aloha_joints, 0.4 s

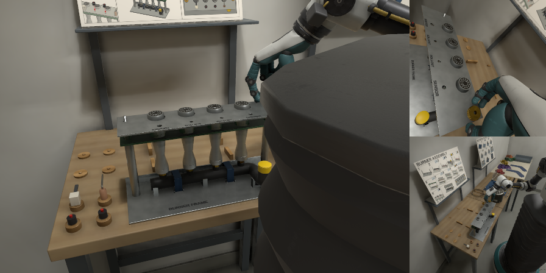R joints -14 32 132 29 -75 7, 364 -283 192, 0 -1 -100, 97 26 0, 34, tips 15 23 124, 23 71 126, 6 72 125, -10 40 66, -21 39 59. Torso joints 462. Base. Camera 52 248 393, 62 -65 -44, -73 -68 -2
[-0.248, 0.564, 2.302, 0.500, -1.305, 0.123, 0.35, 0.015, 0.023, 0.124, 0.023, 0.071, 0.126, 0.006, 0.072, 0.125, -0.010, 0.040, 0.066, -0.021, 0.039, 0.059, 0.462, 0.000, 0.000, 0.000]

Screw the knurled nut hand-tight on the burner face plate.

[-0.228, 0.816, 2.238, 0.956, -1.176, -0.226, 0.12, 0.015, 0.033, 0.122, 0.023, 0.063, 0.124, 0.006, 0.066, 0.124, -0.010, 0.040, 0.065, -0.021, 0.039, 0.058, 0.462, 0.000, 0.000, 0.000]
